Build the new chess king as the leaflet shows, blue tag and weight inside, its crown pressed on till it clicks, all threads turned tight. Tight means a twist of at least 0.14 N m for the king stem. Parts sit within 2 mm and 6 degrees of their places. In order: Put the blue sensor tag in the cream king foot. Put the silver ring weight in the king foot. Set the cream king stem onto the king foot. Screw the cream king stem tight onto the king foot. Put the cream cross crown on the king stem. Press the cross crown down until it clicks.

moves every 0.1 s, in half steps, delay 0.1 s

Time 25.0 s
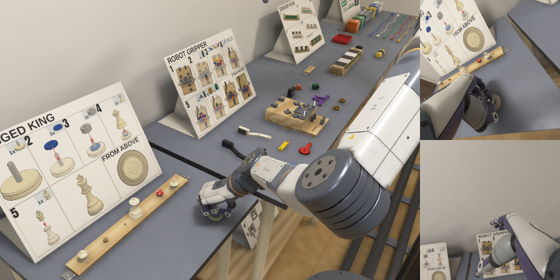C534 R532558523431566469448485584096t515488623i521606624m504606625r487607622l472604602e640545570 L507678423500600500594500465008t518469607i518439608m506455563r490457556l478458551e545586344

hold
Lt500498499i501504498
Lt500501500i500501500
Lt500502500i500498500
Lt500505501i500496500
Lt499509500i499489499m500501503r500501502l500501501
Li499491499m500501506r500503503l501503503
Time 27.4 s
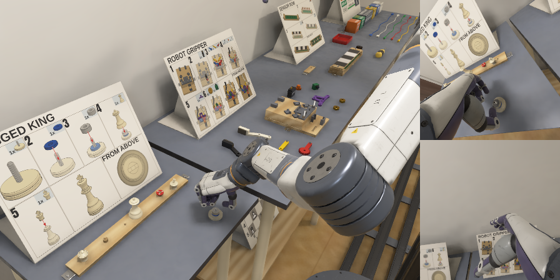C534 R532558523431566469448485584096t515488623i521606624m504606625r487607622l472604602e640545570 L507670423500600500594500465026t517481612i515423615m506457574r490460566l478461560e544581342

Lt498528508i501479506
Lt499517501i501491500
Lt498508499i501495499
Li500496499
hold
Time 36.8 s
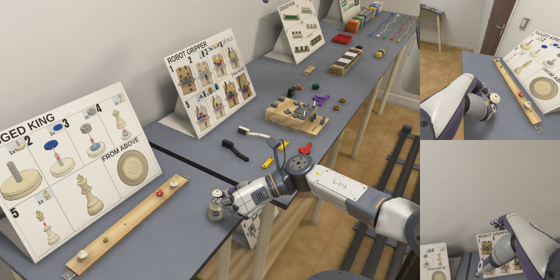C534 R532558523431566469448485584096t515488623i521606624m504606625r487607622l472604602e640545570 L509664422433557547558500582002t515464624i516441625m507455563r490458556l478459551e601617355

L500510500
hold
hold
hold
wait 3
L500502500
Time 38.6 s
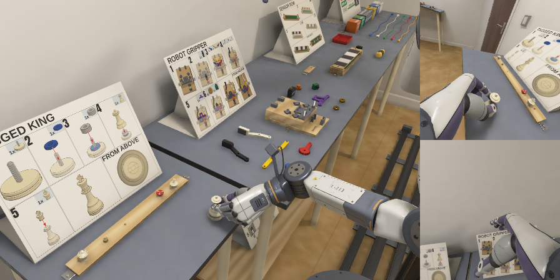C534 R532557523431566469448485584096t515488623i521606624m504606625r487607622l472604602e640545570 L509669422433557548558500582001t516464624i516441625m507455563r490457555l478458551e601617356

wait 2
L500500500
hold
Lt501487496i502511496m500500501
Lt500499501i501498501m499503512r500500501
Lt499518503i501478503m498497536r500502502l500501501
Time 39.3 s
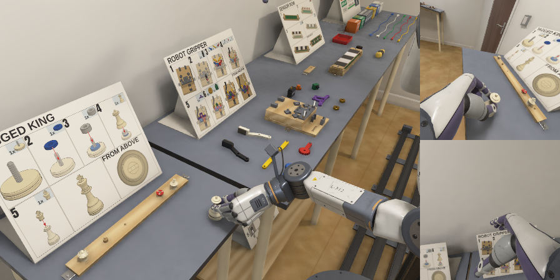C534 R532558523431566469448485584096t515488623i521606624m504606625r487607622l472604602e640545570 L509669422433557548558500582002t516464624i516440625m507455563r490457556l478458551e601617357

Lt498537502i503465502m498466557r500502506l501502503
Lt500540499i505467499m501443548r500500506l501501505
Lt500529497i503481498m502450525r500501504l501501505
Lt500516496i502492498m500474504r500500502l500501503
Li503489497m500485500r500500502l500500502
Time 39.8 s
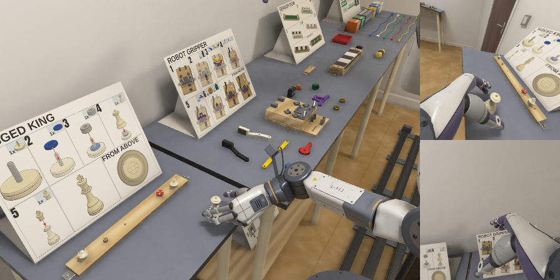C534 R532558523431566469448485584096t515488623i521606624m504606625r487607622l472604602e640545570 L509669422433557548558500582087t515506625i521403627m506405626r490459562l478460556e601617357

Lr500500502l500500502
Lr500500502
Lr500500502
L500500500500498496500t500483501i500512501m500512499r500501502l501501502
L498498502497496488500i500512501
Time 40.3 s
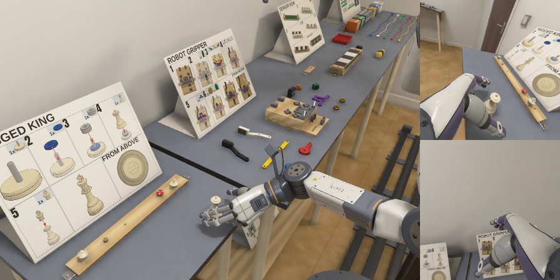C534 R532558523431566469448485584096t515488623i521606624m504606625r487607622l472604602e640545570 L509669422433557547558500582096t515512623i524395624m506394626r490459565l478460558e601618357

L496496502492492481500t500486501i500512500m500511500
L496496502489488475500t500488500i500511500m500512500
L496498504487486471500t500486500i500512500m500512500
L495498505486484467500t500487500i500512500m500512500
L495496505486484467500t500489500i500511500m500512500e470516540
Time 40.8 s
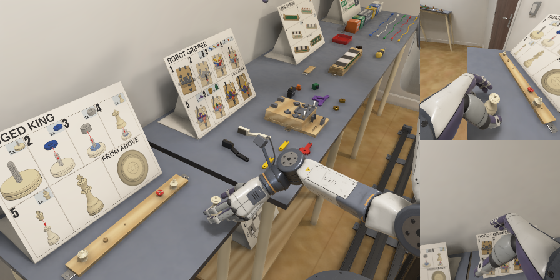C534 R532558523431566469448485584096t515488623i521606624m504606625r487607622l472604602e640545570 L509669422442573537550496587055t515486624i524417626m506416625r490460566l479461560e598621363

L495496505486486467500t500498500i500510500m500511500
L495498505486486465500t500498500i500505500m500505500
L494498503486484465500t500501500i500501500m501500500
L494498503486484467500t500495499i500502499m500501499r500500499l500500499
L495498505486486467500t500498500i500502500m500502500r500499500l500500499
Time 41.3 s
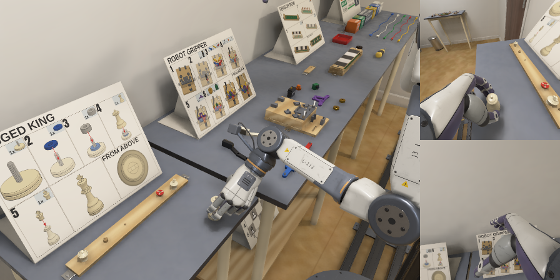C534 R532558523431566469448485584096t515488623i521606624m504606625r487607622l472604602e640545570 L508669422462590521536494593039t515480625i524427626m506426625r490460566l479461560e590624375

L493498505486486467500t501495499i500503500m500503500r500500499
L493498505486484465500t500500501i500500501r500500501l500500501
L492500503486484467500t500501500e450498550
L494500503486486469500i500499500
L494500501489488473500
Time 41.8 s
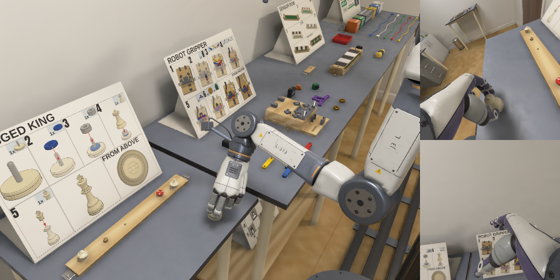C534 R532558523431566469448485584096t515488623i521606624m504606625r487607622l472604602e640545570 L508669423487599506523497597034t515477624i524428626m506429625r490460567l478461560e579624388

L496500502491490477500
L498500502494494485500r500500499
hold
hold
hold
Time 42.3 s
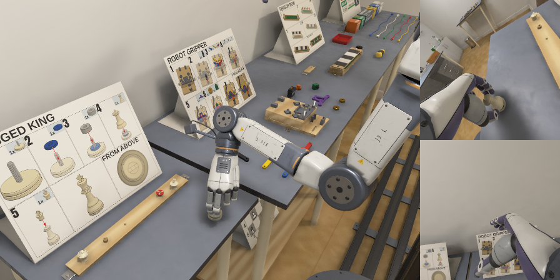C534 R532558523431566469448485584096t515488623i521606624m504606625r487607622l472604602e640545570 L507669423501600500517499599034t515478624i524428626m506429625r490460566l478461560e574623394

L500500498t500496500i500505500m500504500
L500502498498498502500
Lt500496500i500506500m500504500
L500504500500502502500t500496500i500504500m500504500
L500508500500508500500
L502514500500516500500t500499500i500502500m500501500
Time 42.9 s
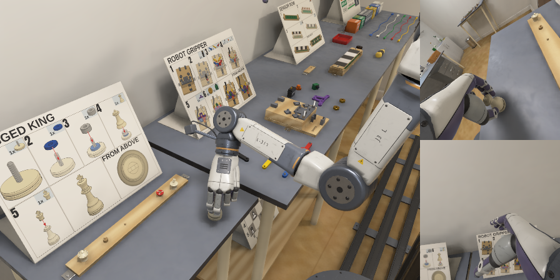C534 R532558523431566469448485584096t515488623i521606624m504606625r487607622l472604602e640545570 L507670423499600500517500598023t515473624i524435626m506435625r490460566l478461560e574624393

L500516500500526500500t501492498i500505499m500504499r500500498l500500498
L500516500500540500500t500498500i500502500m500501500r500499500l500500499
L500512498500568500500t500494499i499504499m500503499r500500499l501500498
L500510498500596500500r500500498l501499498e503484389
L500510498500610498500r500500497e495468368
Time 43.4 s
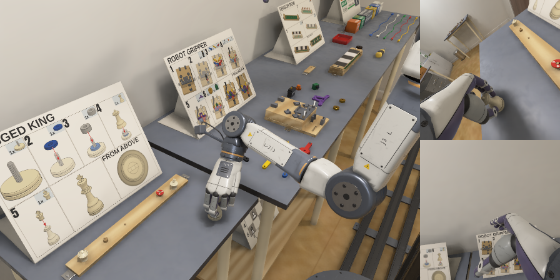C534 R532557523431566469448485584096t515488623i521606624m504606625r487607622l472604602e640545570 L507672423499600500553501585021t515472624i524436626m506436625r490460565l479461558e576622379

L502510498500614498500r500500497l500500497e486454367
L502510498500616498500i500503499r500500497l500500498e476438368
L502510500500616500500l500500498e463424375
L502510498500616498500r500499498l500499498e451408389
L502510498500616498500e436396405
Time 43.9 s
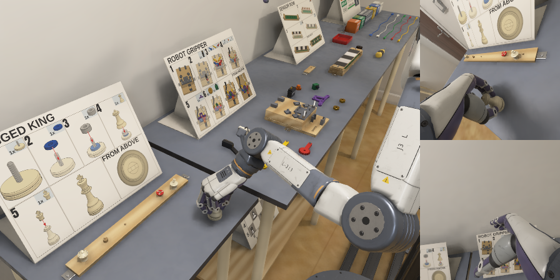C534 R532557523431566469448485584096t515488623i521606624m504606625r487607622l472604602e640545570 L507672423499600500600501505021t515472624i524437625m506436625r490460561l479460555e568606348

L504510500500614498500e423390428
L504510500500612498500
L504510498502594498500
L502510496502574498500
L502510496500562498500
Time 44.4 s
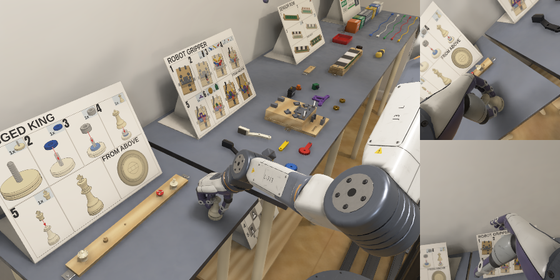C534 R532558523431566469448485584096t515488623i521606624m504606625r487607622l472604602e640545570 L508672423499600500566500425021t515471624i524436625m506435625r490459560l478460554e549582338

L502510496500558498500
L500510496500550498500
L499510494500542500500
L499510494500538500500
L499510494498536500500
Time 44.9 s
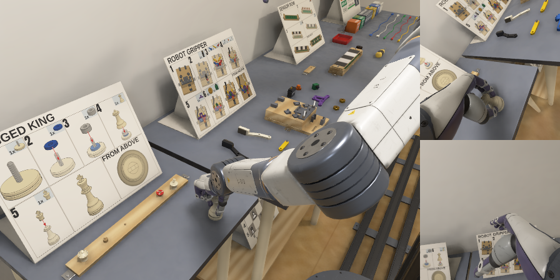C534 R532558523431566469448485584096t515488623i521606624m504606625r487607622l472604602e640545570 L507672423499600500527500404021t515471624i524436625m507435625r490459560l478460554e538571342

L500510496498536498500
L500510496500544498500e511532507
L500510496500566498500e510546517
L500510496500590500500
L500510498500606500500
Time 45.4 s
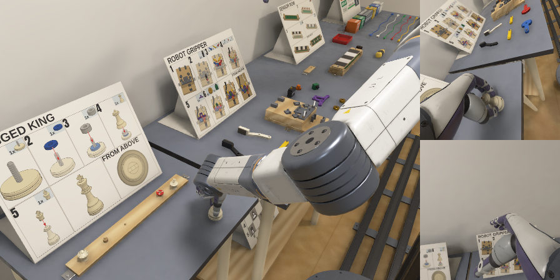C534 R532557523431566469448485584096t515488623i521606624m504606625r487607622l472604602e640545570 L507672423499600500485500401021t516471624i524436625m507435625r490459560l478460554e538577346

L500510498500612498500
L500510500498616498500
L500510500498616498500e461522595
L500510498498616500500e461516597
L498510498498616500500e469510592
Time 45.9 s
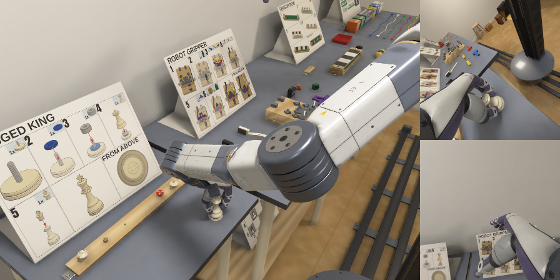C534 R532557523431566469448485584096t515488623i521606624m504606625r487607622l472604602e640545570 L507672423499600501411500455021t516471624i524436625m506435625r490459560l478460554e530584366

L498510500496616500500e476506585
L498510500496612498500e479502577
L498508498498576498500
hold
L498510500498508500500
